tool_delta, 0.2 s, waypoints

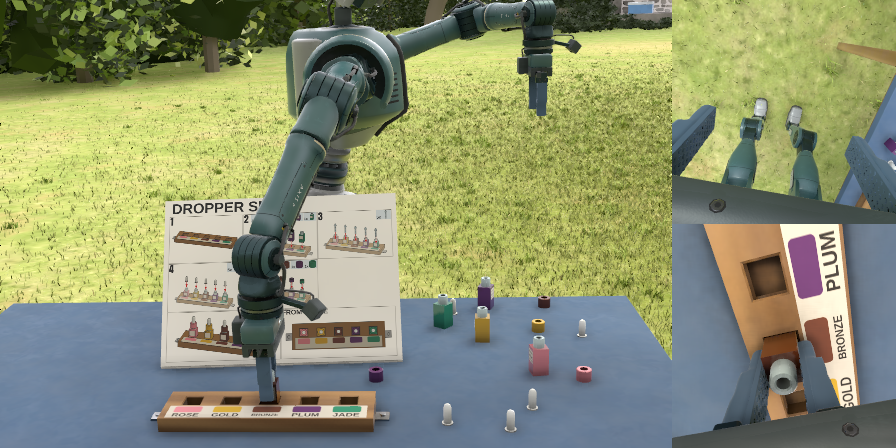R -128 570 1214, 1 100 -1, -9 -1 -100, 25. L 448 262 1981, 0 100 0, -8 0 -100, 110. Base. Camera 612, -1 25 97, 100 4 0

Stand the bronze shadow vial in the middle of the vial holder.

R500500501500500500491 L500500500 B500500500
